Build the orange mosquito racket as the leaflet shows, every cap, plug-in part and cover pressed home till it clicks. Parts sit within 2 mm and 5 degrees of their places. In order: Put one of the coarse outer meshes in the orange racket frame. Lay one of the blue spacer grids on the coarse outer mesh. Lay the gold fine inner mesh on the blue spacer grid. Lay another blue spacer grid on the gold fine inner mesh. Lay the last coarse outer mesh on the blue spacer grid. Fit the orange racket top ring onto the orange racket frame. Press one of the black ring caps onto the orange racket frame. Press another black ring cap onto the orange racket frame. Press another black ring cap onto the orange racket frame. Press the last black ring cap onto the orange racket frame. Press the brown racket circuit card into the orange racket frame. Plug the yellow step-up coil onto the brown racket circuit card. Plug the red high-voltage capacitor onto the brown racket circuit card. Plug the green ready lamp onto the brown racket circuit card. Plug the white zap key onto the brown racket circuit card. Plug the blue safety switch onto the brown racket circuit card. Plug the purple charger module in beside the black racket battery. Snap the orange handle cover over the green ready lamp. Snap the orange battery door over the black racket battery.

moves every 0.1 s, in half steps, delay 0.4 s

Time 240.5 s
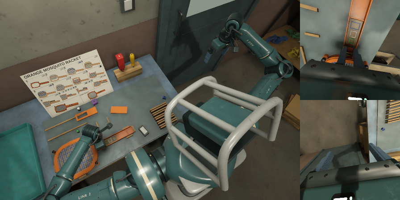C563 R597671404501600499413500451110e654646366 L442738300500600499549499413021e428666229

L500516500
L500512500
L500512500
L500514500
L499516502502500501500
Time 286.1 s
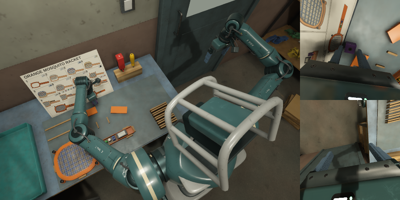C563 R597671404501600499413500451110e654646366 L418741367500600499561499421044e437677296

L502500501500500500460
L500500500500500500460
L500500500500500500461
hold
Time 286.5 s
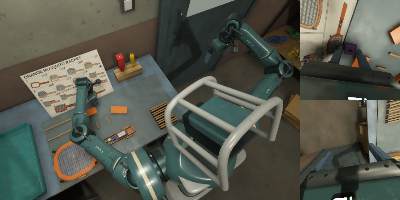C563 R597671404501600499413500451110e654646366 L418743367500600499561499421044e437678296

hold
hold
hold
hold
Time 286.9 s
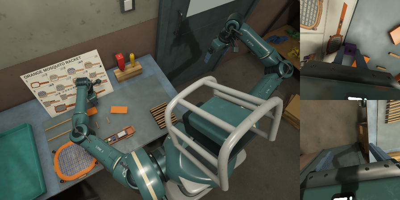C563 R597671404501600499413500451110e654646366 L418743367500600499561499421033e437678296

L500476500
L502450497
L518434484
L538436469500502500500
L557458453500504500500
L574484442500506500500
L582502435498506499500
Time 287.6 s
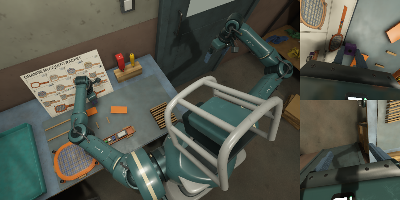C563 R597671404501600499413500451110e654646366 L419738367500600499561499421033e436676295

L583506433498504499500e481500449
L583506433498504499500
L583506433500506497500
L583508433500506497500
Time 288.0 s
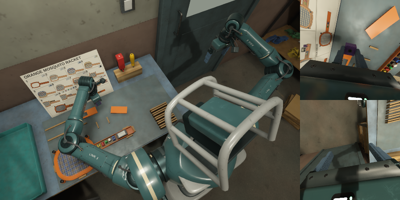C563 R597671404501600499413500451110e654646366 L431728358499600500559501419033e430673283

L582506435498506499500
L582506435498506499500
L582508435498504499500
L578510437498504499500
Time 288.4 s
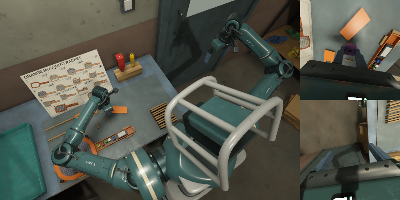C563 R597671404501600499413500451110e654646366 L449729344499600500555501417033e426674273

L570512443498506499500
L552522460
L531530476
L513520490
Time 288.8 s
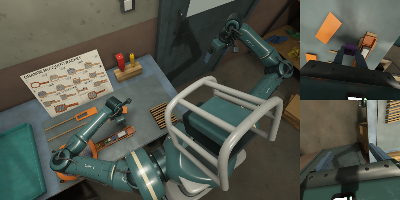C563 R597671404501600499413500451110e654646366 L467731330499600500552501415033e426676269

L502506497
hold
hold
hold
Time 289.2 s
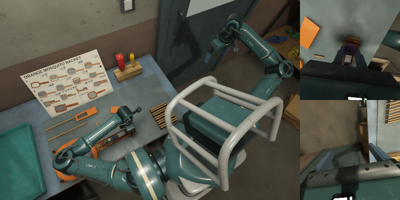C563 R597671404501600499413500451110e654646366 L479735322499600499550500413033e427679269

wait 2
L500506500500502500500
L500514500
L502514501500502500500
L502512501
L501512498
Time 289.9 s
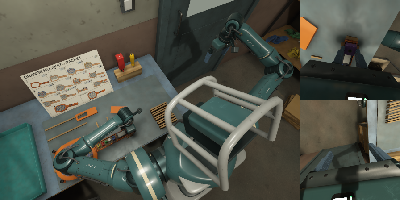C563 R597671404501600499413500451110e654646366 L479736321499600499550500413033e427680269

L501516498
L500518500
L500518500
L500522500
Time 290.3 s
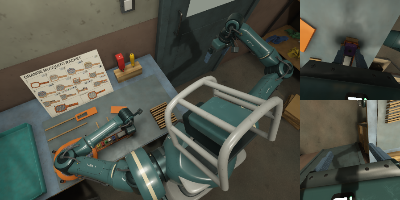C563 R597671404501600499413500451110e654646366 L480739321499600499549500413033e427681269

L500528500
L500532500
L501530498
L501532498
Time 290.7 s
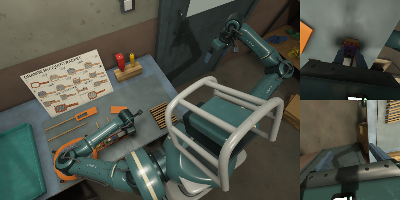C563 R598671404501600499413500451110e654646366 L479741321499600500549500413033e427682269

hold
hold
hold
hold
L501522498e502504501
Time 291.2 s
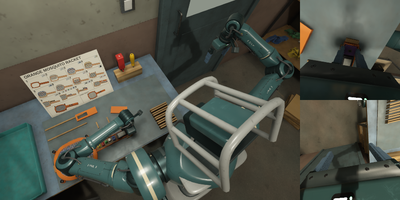C563 R598671403500600499413500451110e654646366 L479742321499600500549500413033e428682269

L501512498e500498503
L501504498
L501498498
L501496498
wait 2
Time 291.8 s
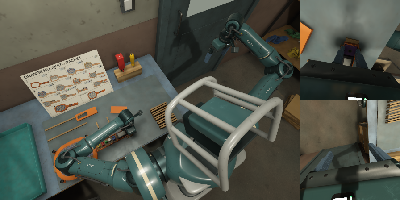C563 R597671404501600499413500451110e654646366 L479742321499600500549500413033e427682269

hold
hold
hold
hold
L500502500
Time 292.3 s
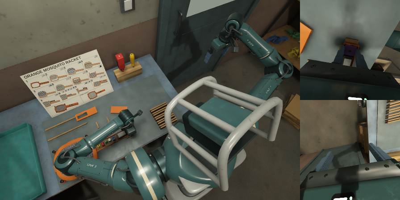C563 R597671404501600499413500451110e654646366 L480742321499600500548500413033e427682269

L500504500499500502510
L500502500500500500508
hold
L500502500
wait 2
L493474502
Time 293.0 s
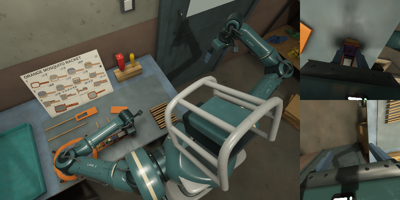C563 R597671404501600499413500451110e654646366 L480742321499600500548500412041e427682269

L481448508500500500518
L452446518
L425460530
L407476536
L399488540
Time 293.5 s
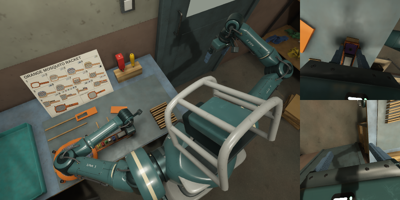C563 R597671404501600499413500451110e654646366 L478738322499600500548500412041e427681269

L397496541
L397500541
L399502540
L398504542
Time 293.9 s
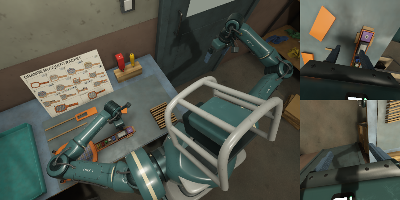C563 R597671404501600499413500451110e654646366 L462731328500600499549500413059e425675264

L399506540
L401510539
L402512540
L410516536
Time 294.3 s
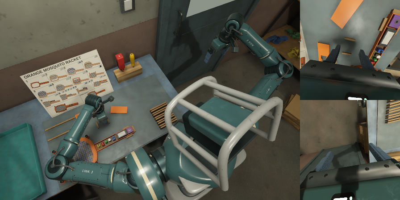C563 R597671404501600499413500451110e654646366 L439730336500600499549499413059e424673263

L436526526500500503500
L464532517
L484524508
hold
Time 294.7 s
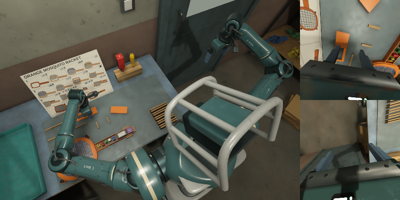C563 R597671404501600499413500451110e654646366 L417733343500600499549499413059e425673269

hold
hold
hold
L500514500
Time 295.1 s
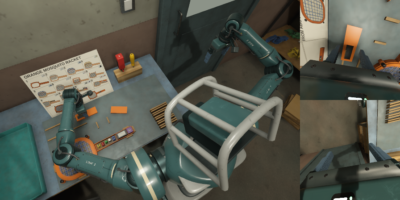C563 R597671404501600499413500451110e654646366 L409738346500600499549499413059e427675274

L499530502
L499534502
L500528500
L500520500
L500516500
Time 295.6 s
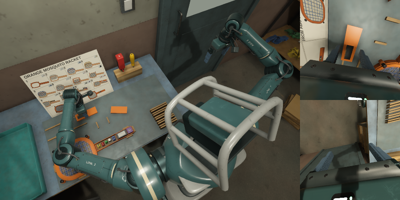C563 R597671404501600499413500451110e654646366 L409739346499600499549500413059e427675274

hold
hold
L500500500500500500460
L500500500500500500460
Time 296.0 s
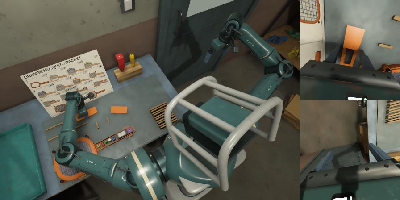C563 R597671404501600499413500451110e654646366 L409745346499600499549500413059e428678275

L500500500500500500460
L500500500500500500460
L500500500500500500490
L500500500500500500490
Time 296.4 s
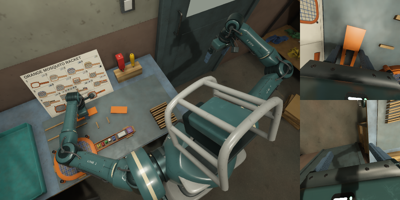C563 R597671404501600499413500451110e654646366 L409746346499600499549500413054e428678275

L500500500500500500490
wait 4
L500474500
L501448498500496500500
L506440492500484500500
L512448484500470500500e489474479
L515462481500464500500
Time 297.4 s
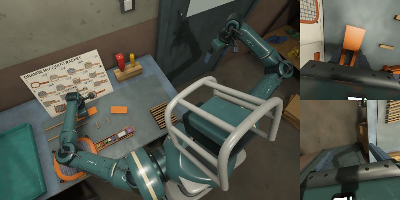C563 R597671404501600499413500451110e654646366 L409746346499600499549500413045e428678275

L515478481498462499500
L515488481500462497500
L515494481501462498500
L516498480500462500500
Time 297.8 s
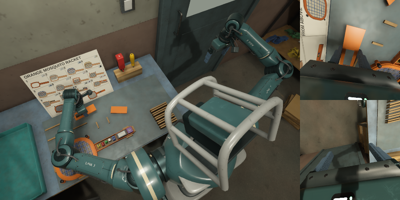C563 R597671404501600499413500451110e654646366 L410735345499600499559500419045e426674272

L515500481500462500500
L515500481500462500500
L515500481500462500500
L516500480498460499500
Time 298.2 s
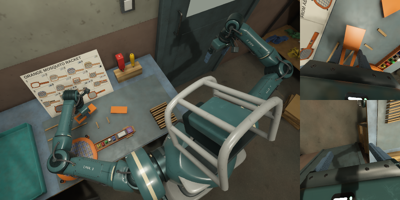C563 R597671404501600499413500451110e654646366 L414731340500600499579500439045e425672267

L515502481498462499500
L516502482500462500500
L515500481500462500500
L516500480500462500500
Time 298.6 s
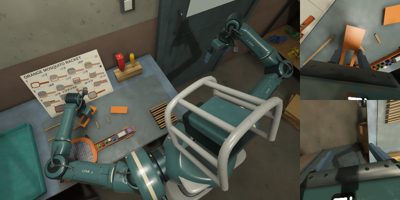C563 R597671404501600499413500451110e654646366 L417731336499600499594500465045e424672263

L515502481500462500500
L515502481500462500500
L515500481500462500500
L515500481500460500500
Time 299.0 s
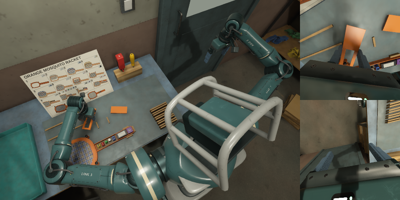C563 R597671404501600499413500451110e654646366 L421731332500600499600500494045e424672258

L515500481500462500500
L516502480498462499500
L516502480498462499500
L515502481500462500500
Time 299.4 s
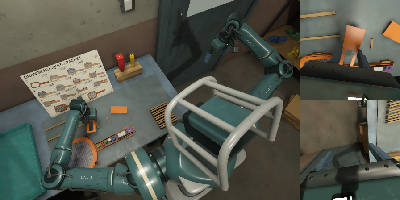C563 R597671404501600499413500451110e654646366 L424731328499600499597501523045e424672254

L514500483500464500500
L509500489500478500500
hold
hold
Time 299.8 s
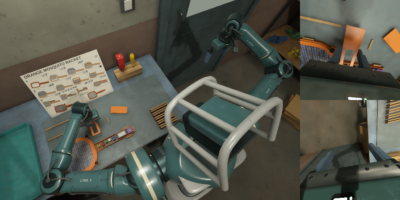C563 R597671404501600499413500451110e654646366 L428732324500600498587501550045e424672250

L500500500500500500500
hold
L501500498500498500500
L506500492500484500500
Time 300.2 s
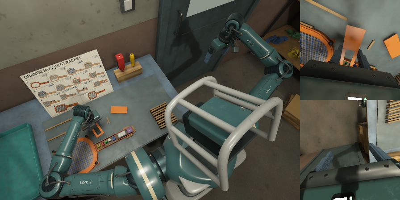C563 R597671404501600499413500451110e654646366 L430732321500600499577501564045e424672248

L511500486500468500500e500492487
L515500481500462500500e500488484
L516500480500462500500
L516502480500462500500
L515502481500462500500
